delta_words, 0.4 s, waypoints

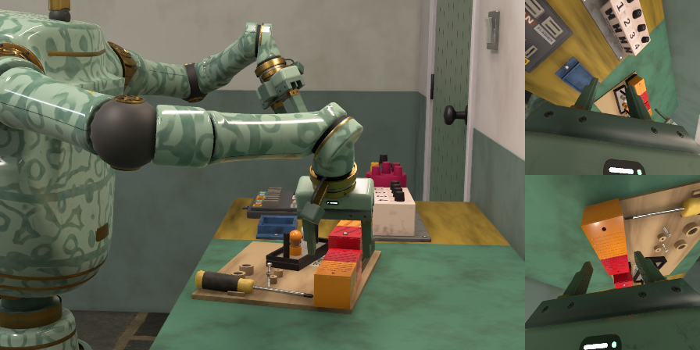R 120 327 1202, 11 90 43, -97 1 23, 75. L 76 196 1674, 41 87 -27, 48 -46 -75, 50. Base. Camera 414, 0 17 98, 100 0 0

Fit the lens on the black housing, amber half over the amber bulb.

R right 4 down 36 away 19 tipleft 1 L right 0 B500500500
